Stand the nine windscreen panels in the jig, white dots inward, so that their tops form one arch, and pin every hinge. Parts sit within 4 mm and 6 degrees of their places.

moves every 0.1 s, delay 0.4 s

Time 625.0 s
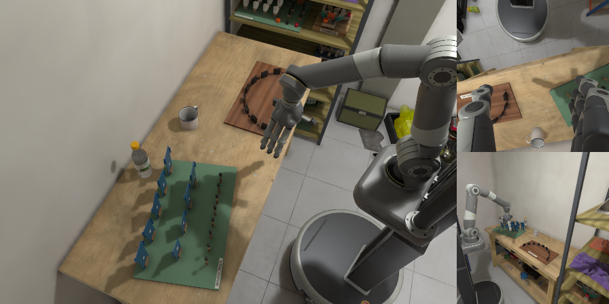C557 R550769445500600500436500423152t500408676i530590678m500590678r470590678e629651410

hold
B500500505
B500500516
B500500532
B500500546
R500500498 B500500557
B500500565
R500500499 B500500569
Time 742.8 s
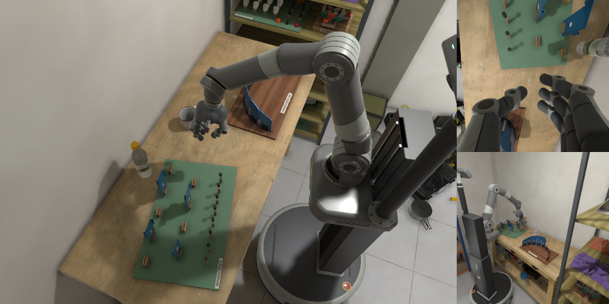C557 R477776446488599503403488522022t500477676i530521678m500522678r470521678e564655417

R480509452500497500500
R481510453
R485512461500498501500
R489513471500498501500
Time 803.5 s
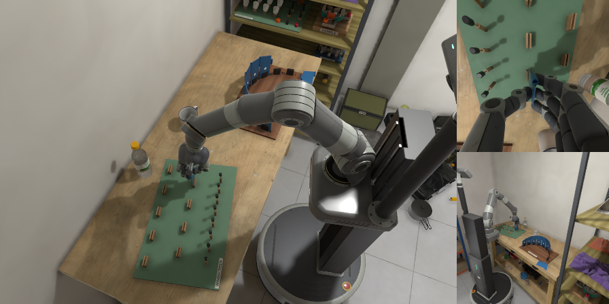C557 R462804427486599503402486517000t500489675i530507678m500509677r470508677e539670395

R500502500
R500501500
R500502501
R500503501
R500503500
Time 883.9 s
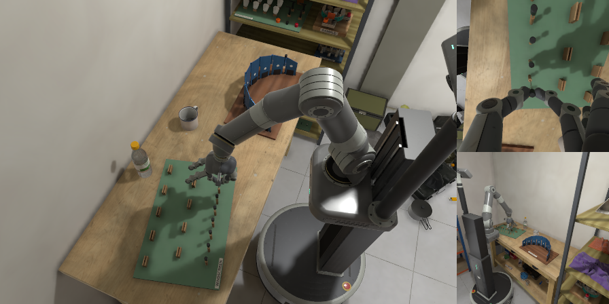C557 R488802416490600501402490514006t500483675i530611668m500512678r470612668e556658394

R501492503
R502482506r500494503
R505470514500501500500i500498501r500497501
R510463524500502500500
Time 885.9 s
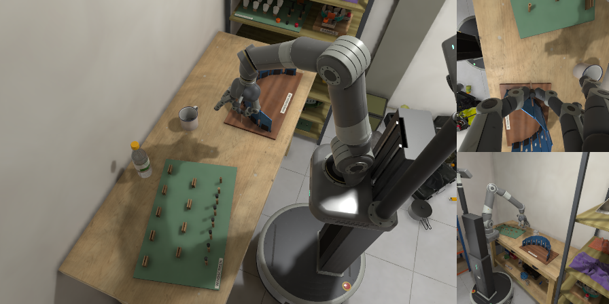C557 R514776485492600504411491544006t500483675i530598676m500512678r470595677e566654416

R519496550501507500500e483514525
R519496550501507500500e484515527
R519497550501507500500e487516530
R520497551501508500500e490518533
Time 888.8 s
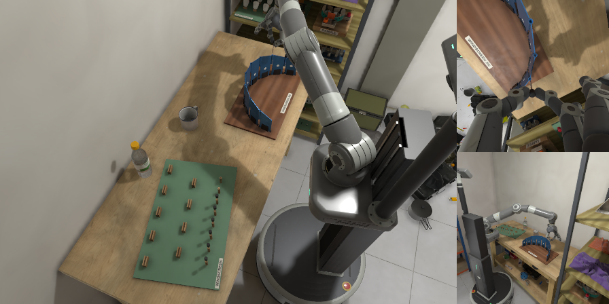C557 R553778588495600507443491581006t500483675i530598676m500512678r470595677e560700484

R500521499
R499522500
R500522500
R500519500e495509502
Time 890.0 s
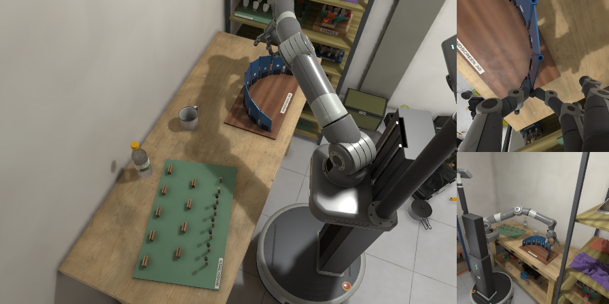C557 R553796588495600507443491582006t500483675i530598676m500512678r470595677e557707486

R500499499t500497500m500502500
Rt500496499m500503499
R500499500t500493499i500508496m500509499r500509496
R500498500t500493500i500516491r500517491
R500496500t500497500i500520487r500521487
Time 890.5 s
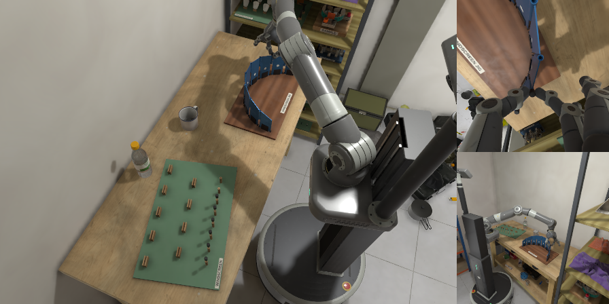C557 R553795588495600507443491582010t500481676i530598676m500514678r470595677e557707486

R500491500i500516488m500503501r500518488
R500484499i500510492r500514489
R499469497i500508493r500509492
R497455493500499500500i500508493r500506495
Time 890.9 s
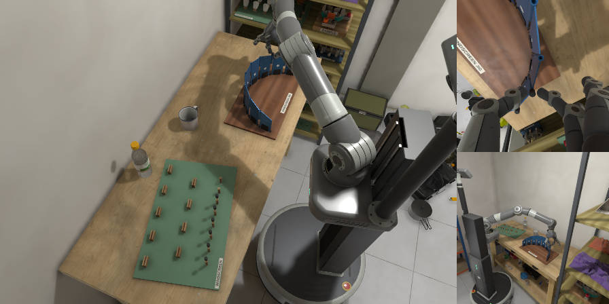C557 R553795588495600507443491582023t500475675i530608670m500521677r470606671e557706486

R494452484500498500500i500508493
R491458473500497500500i500508493
R487471462499495500500i500505496
R484483454499494499500i500502498e485465460
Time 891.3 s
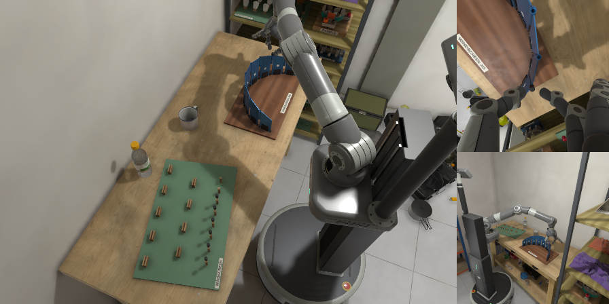C557 R552784587495600507443491582025t500475675i530618663m500523678r470622659e558700483

R482495449499494499500e485468457
R481503448499493500500i500501499e490471458
R481508448499493500500
R482510449499493499500
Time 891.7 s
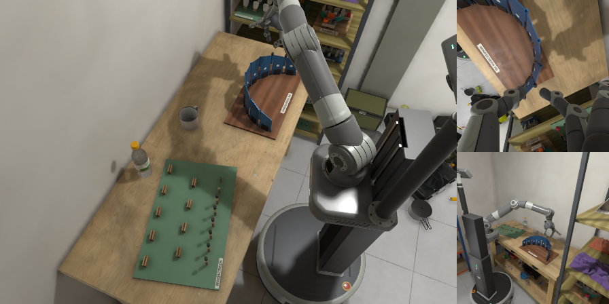C557 R548768574494600507438491578025t500475675i530624658m500523678r470625657e554684468

R482512449499493499500
R482512449499494500500
R482511449499494500500
R482510449500494499500
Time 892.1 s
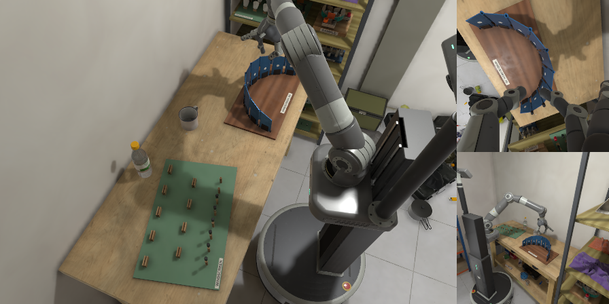C557 R539770551493600507430490571025t500475675i530625657m500523678r470624657e551671450

R481511449500493499500e505487469
R481511449499493500500e506489472
R482511450499494500500
R483510450499494500500
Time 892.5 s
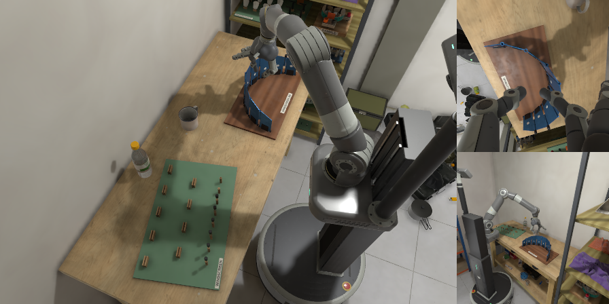C557 R531775528493600506424491564025t500475675i530625657m500523678r470624657e554663434

R482510450499493500500
R481511450499493500500
R482511450499494500500
R482511449500494500500
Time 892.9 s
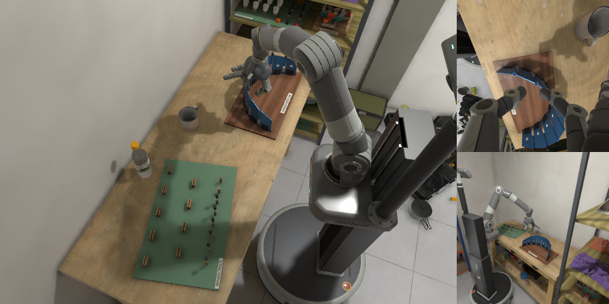C557 R523780505493600506418491556025t500475675i530625657m500523678r470624657e558658422

R482511449500493500500
R482511449499493500500
R482511450499494500500e501499483
R482510450499494500500
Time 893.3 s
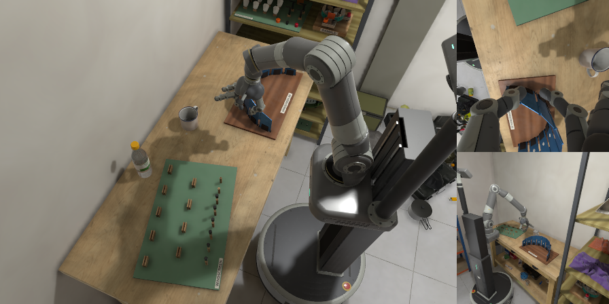C557 R515785483492600504412491547025t500475675i530625657m500523678r470624657e563654414

R482510449500493500500
R482511449500493500500
R482511450499494500500
R482511450499494500500
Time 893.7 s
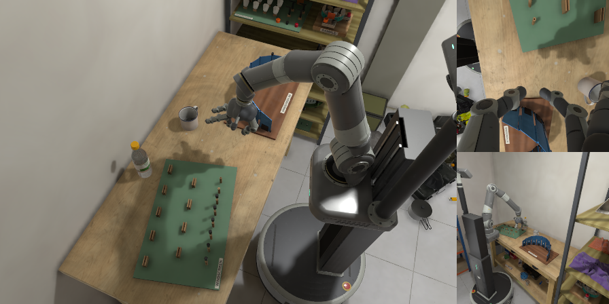C557 R507790460492600504408491538025t500475675i530625657m500523678r470624657e564654406

R482511450500493501500
R482512450500493501500
R482513451499494500500
R483514454499494500500e487510479
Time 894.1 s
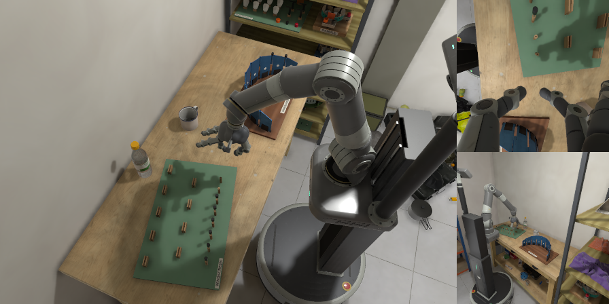C557 R498795437492600503405492529025t500475675i530625657m500523678r470624657e562655399

R486515461499495501500
R490515470499497501500
R494514483499498500500
R497511493
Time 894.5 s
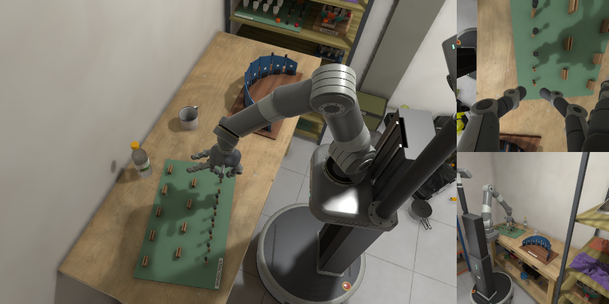C557 R490800415492600502402492519025t500475675i530625657m500523678r470624657e557659390

hold
hold
hold
R500500500
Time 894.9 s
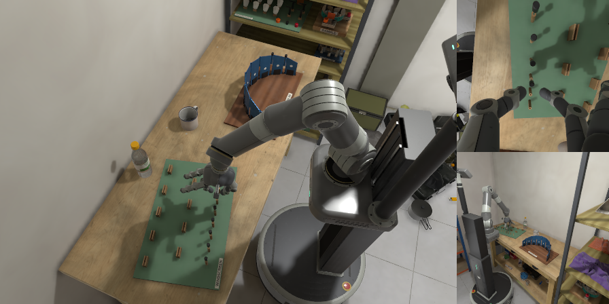C557 R486807404492600502401492514025t500475675i530625657m500523678r470624657e552662386

R500502500t500503501m500495500
R500509500t500504501m500494500
R500516499500500501500
R500516500t500505500m500494500
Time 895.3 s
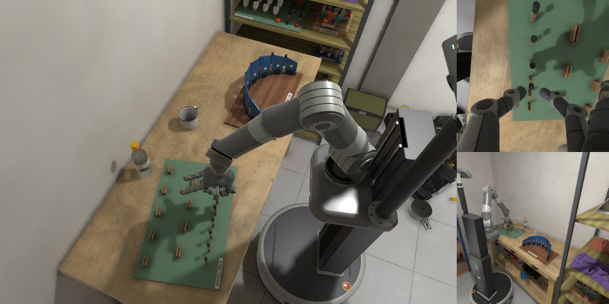C557 R486808404491600501401491514025t500475675i530625657m500523678r470624657e552662386

R501511500t500506500m500494500
R501505500t500506500m500494500
R500502500t500506500m500494500
Rt500503498i500499501m500494497
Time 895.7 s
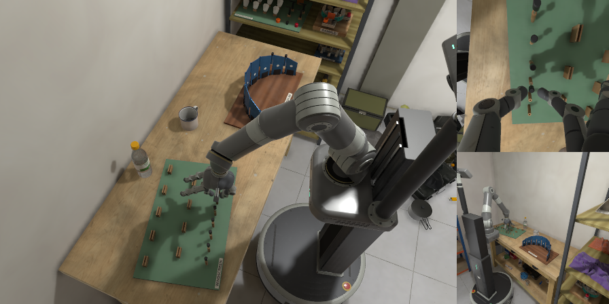C557 R486813403491600501401491514017t500478676i530625657m500518678r470624657e549664386

Rt500509496i500495504m500484492r500497503
R500500500t500514493i500493506m500474487r500493506
R500498500t500516493i500493506m500474487r500491508
R500491500t500517493i500492506m500474487r500492507
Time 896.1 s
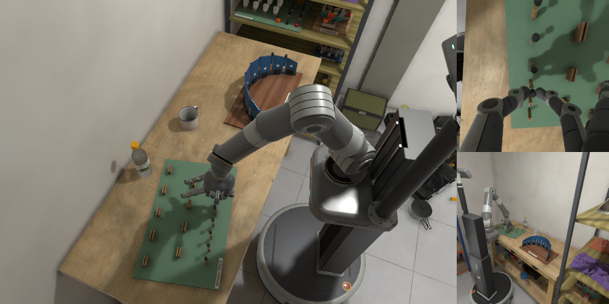C557 R486815403490600501401490514008t500483677i530625657m500515679r470624657e548665386

R500482500i500492506r500492506
R500473500i500492506r500492505
R500469500t500516493i500492505r500494504
R501479501i500492505r500494504
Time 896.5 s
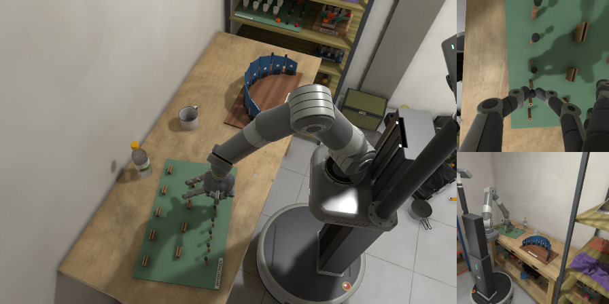C557 R486814403491600501401491514006t500484676i530618663m500513678r470618663e549664386

Ri500493504r500492505
Ri500493504r500494503
hold
R500499500i500495503r500498501
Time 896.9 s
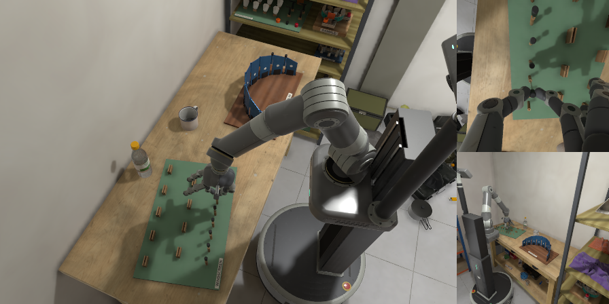C557 R486802403490599501402490514006t500484675i530608670m500513678r470609669e557659387

R501494504i500496502r500496502
R503489511500501500500
R507485526500502500500
R511484540500503500500i500499500r500497501
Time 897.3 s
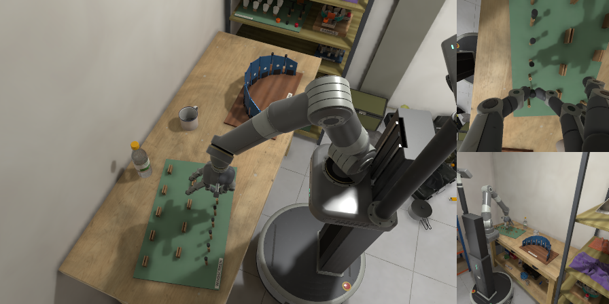C557 R487802404491600501401490514006t500484675i530601674m500513678r470602673e557659387

R514485547500504499500e511493517
R514487549500504499500i500498500r500497501e508494516
R514489549500504500500e506495517
R514489551501504500500
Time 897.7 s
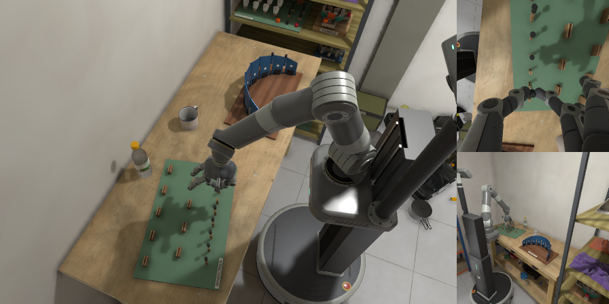C557 R489797412490600501402490516006t500484675i530597676m500513678r470598675e562656393

R515490551501504499500
R514490550500504499500
R514490550500504500500
R514489551501504500500
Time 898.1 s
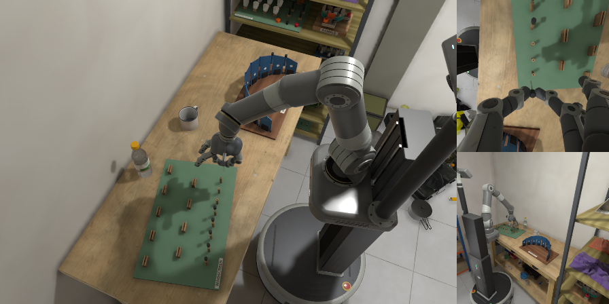C557 R495791434490600501403490522006t500484675i530595676m500513678r470595676e565654401

R515489551501504500500
R514490550500504500500
R514490551500504500500
R514490551501504499500e488506513
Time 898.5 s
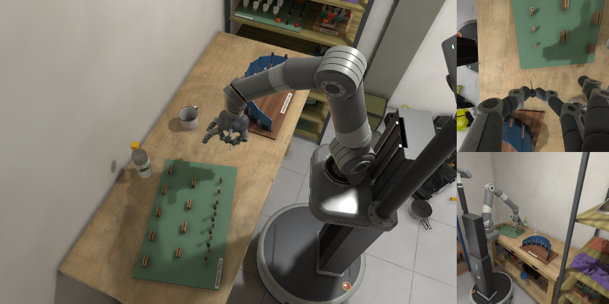C557 R502786456491600502404491528006t500484675i530595676m500513678r470595676e566653408

R515490550501504499500e486507514
R514489550500504500500e487508517
R514489551500504500500
R515490551501504500500
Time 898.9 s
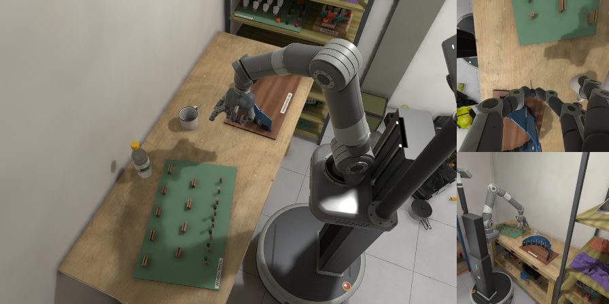C557 R508782479491600502406491534006t500484675i530595676m500513678r470595676e562655415

R514490550501504500500
R514490550501504500500
R514490550500504500500
R514490550500504500500
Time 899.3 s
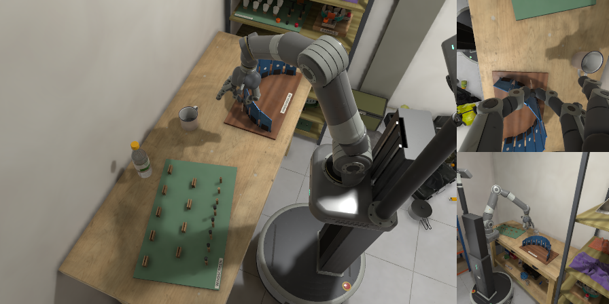C557 R515777502492600503409491539006t500484675i530595676m500513678r470595676e556659424

R515489551501504500500
R515489550501504501500e493518532
R514490550501504501500
R514491550501504500500
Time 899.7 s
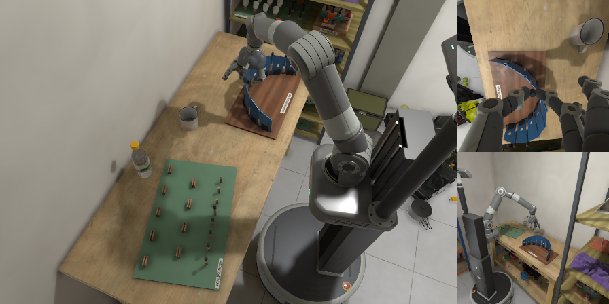C557 R521772524492600503411492545006t500484675i530595676m500513678r470595676e552665437

R515492551500504500500
R515493551500504500500
R515498550501504500500
R514503547501503501500
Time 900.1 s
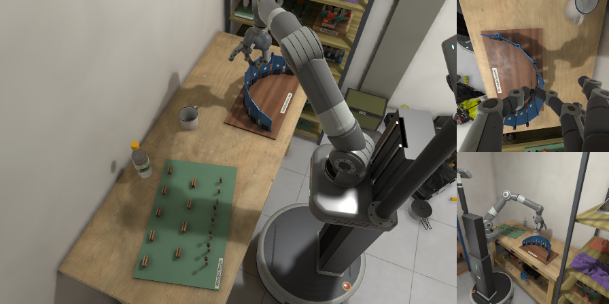C557 R527768547492600504414491550006t500484675i530595676m500513678r470595676e549674453

R510510537501503501500
R507516527
R503515514
R501511505
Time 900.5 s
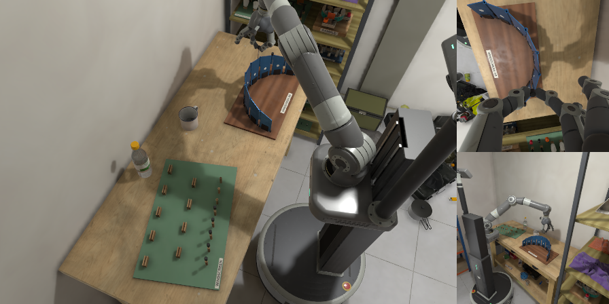C557 R534766569493600504417492555006t500484675i530595676m500513678r470595676e553688472

R500507501
R500505500
R499503500
R500502500
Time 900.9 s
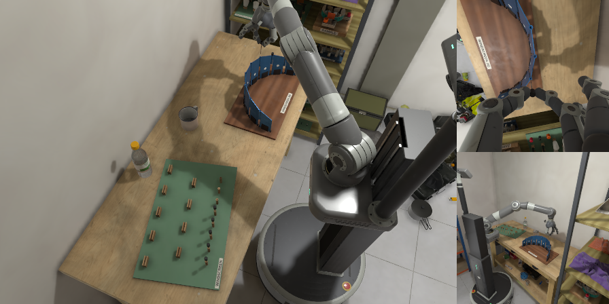C557 R537772580493600504418492557006t500484675i530595676m500513678r470595676e555696479

hold
hold
hold
R500498500498500501500
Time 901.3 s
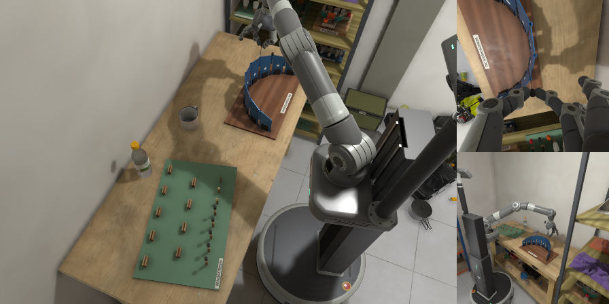C557 R537774580492600505418491557006t500484675i530595676m500513678r470595676e555696479

R500497500496500502500
R500497501494500502500
R500496501492500503500
R500497501494500503500
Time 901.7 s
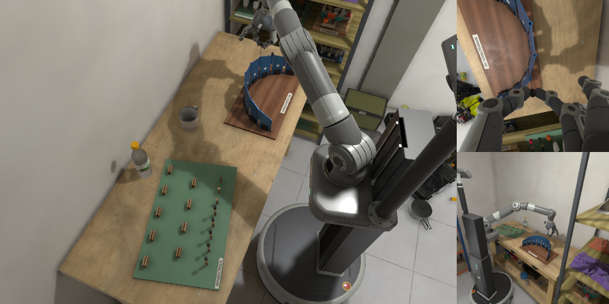C557 R537774580492600503418491557006t500484675i530595676m500513678r470595676e556697480

R502499501496500501500
R500501499498500501500
R499504500
R500503500
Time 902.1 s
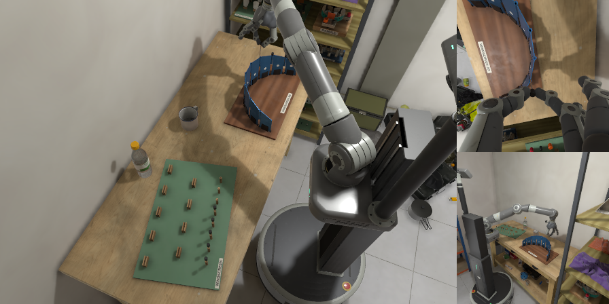C557 R537772580488599494419494558006t500484675i530595676m500513678r470595676e561703486

hold
hold
hold
R500504500500500499500
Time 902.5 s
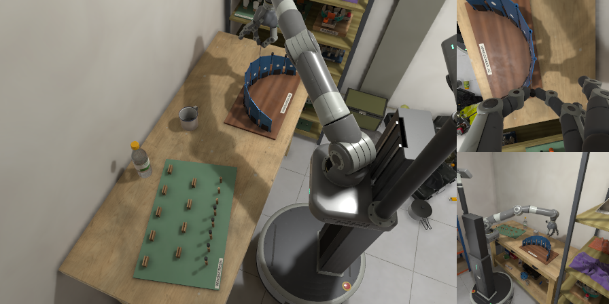C557 R537774580488599493419494558006t500484675i530595676m500513678r470595676e562705488

R501508500
R500512500
R500514500
R500517499
R501521500
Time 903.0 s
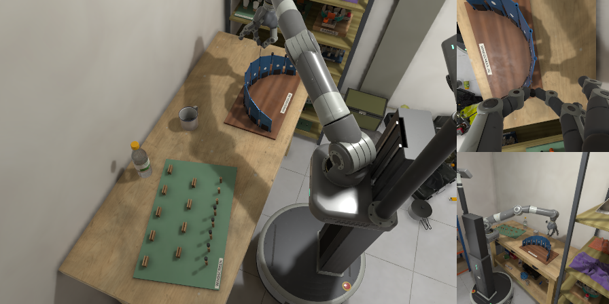C557 R537775580488599492419495558006t500484675i530595676m500513678r470595676e561705488

R500522500e493508502
R500522500
R499518500500500500500
R500514499
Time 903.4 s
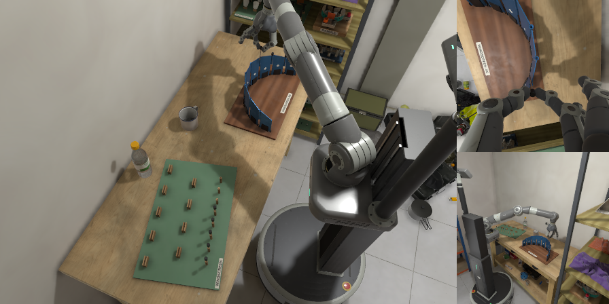C557 R537782580488599492419495558006t500484675i530595676m500513678r470595676e560707488

R501508501
hold
hold
hold
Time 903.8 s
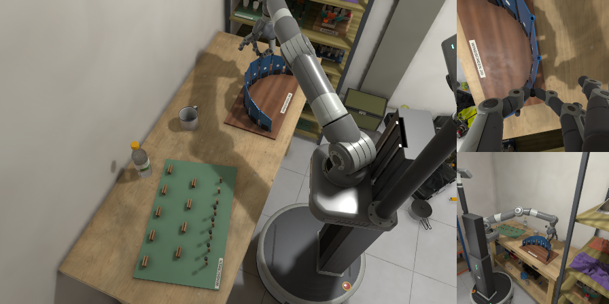C557 R537791580488599492419495558006t500484675i530595676m500513678r470595676e558710488

hold
R501502502t500508497m500487495
R501501502t500499500m500499500
Rt500498500m500501500
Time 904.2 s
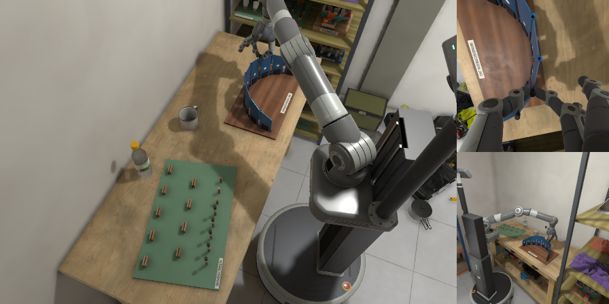C557 R537791580488599492419495558006t500484675i530595676m500513678r470595676e558710488

Rt500498500m500503500
Rt500497500m500504500
R500498500t500493500i500508496m500508500r500508496
R500497500i500519490m500508500r500518490
